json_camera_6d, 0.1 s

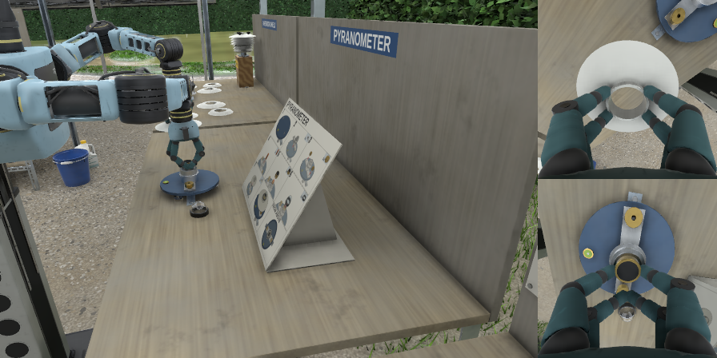R -234 -43 1120, 4 90 43, 94 -17 28, 25, tips 19 -20 130, 19 21 131, -19 5 126, -19 -5 125. L -308 -206 1303, 3 91 41, -55 36 -76, 40, tips 20 28 130, 19 -28 131, -19 -28 131, -19 28 131. Base. Camera 498, -3 -91 -41
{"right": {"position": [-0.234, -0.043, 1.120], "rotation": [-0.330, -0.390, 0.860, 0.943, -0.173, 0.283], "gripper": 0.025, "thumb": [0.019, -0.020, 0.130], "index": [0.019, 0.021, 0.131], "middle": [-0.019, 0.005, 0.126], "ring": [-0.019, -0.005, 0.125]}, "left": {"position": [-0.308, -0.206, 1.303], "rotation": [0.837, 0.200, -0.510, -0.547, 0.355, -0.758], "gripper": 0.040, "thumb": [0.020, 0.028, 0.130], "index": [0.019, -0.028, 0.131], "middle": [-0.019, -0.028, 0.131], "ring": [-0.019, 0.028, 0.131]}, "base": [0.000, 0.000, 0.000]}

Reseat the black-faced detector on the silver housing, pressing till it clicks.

{"right": {"position": [-0.234, -0.032, 1.124], "rotation": [-0.330, -0.390, 0.860, 0.943, -0.172, 0.284], "gripper": 0.010, "thumb": [0.018, 0.009, 0.116], "index": [0.019, -0.025, 0.100], "middle": [-0.019, -0.021, 0.107], "ring": [-0.019, 0.021, 0.106]}, "left": {"position": [-0.309, -0.206, 1.303], "rotation": [0.837, 0.201, -0.509, -0.547, 0.356, -0.758], "gripper": 0.025, "thumb": [0.019, 0.003, 0.121], "index": [0.014, 0.010, 0.114], "middle": [-0.023, 0.010, 0.113], "ring": [-0.024, -0.010, 0.114]}, "base": [0.000, 0.000, 0.000]}
